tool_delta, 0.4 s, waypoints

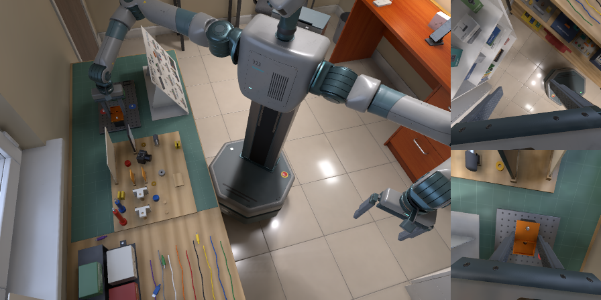R -480 1100 908, 0 100 1, -96 0 -27, 58. L 519 839 281, 0 100 0, -87 0 48, 128. Base. Camera 1928, 4 84 54, 100 -5 0

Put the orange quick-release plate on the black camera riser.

R501500504499501501490 L500499501500500500500 B500500500
